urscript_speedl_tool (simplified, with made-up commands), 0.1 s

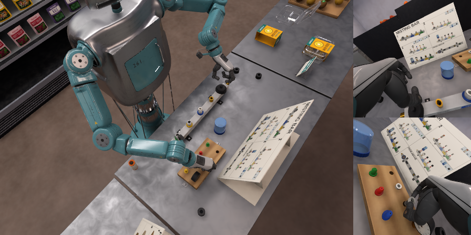R 32 1000 341, 0 100 0, 98 0 -18, 6, tips 18 31 106, 18 61 108, 6 44 66. L 142 874 728, -12 96 -26, -89 1 45, 15, tips 17 -26 106, 17 -68 108, 7 -44 74. Base. Camera 1049, -8 85 52, 100 9 0

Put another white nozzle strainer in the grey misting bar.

right: speedl(in_tool([0.037, -0.037, -0.071, -0.01, 0.00, 0.09]), a=5)
right: rq_move(242)
right: set_thumb([0.000, 0.000, 0.000])
right: set_index([0.000, 0.000, 0.000])
right: set_middle([0.000, 0.000, 0.000])
left: speedl(in_tool([0.000, 0.000, 0.000, 0.00, 0.00, 0.00]), a=5)
left: rq_move(214)
left: set_thumb([0.000, 0.000, 0.000])
left: set_index([0.000, 0.000, 0.000])
left: set_middle([0.000, 0.000, 0.000])
set_base([0.000, 0.000, 0.00])
